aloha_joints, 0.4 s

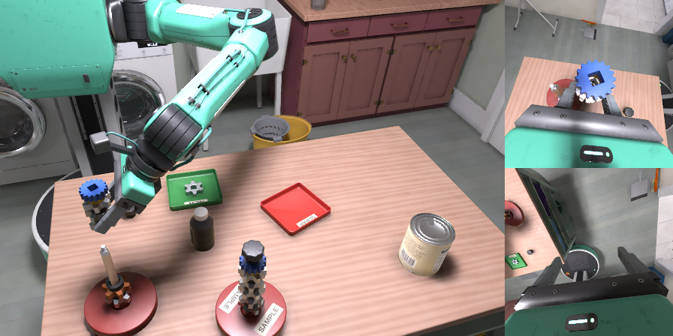R joints 138 29 -124 70 -50 99 -148, 636 -257 409, 0 0 -100, 0 -100 0, 110. L joints 103 42 -104 76 136 -63 118, 707 170 187, 6 -66 -75, -100 -9 -1, 48. Torso joints 466. Base. Camera 1256 330 737, -75 14 -65, 17 98 2
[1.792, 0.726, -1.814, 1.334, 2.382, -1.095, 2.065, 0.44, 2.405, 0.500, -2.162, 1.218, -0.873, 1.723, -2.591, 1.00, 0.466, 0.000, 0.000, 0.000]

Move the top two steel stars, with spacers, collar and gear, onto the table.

[1.759, 0.851, -1.925, 1.633, 2.254, -0.794, 2.252, 0.34, 2.404, 0.501, -2.163, 1.219, -0.874, 1.722, -2.591, 1.00, 0.466, 0.000, 0.000, 0.000]
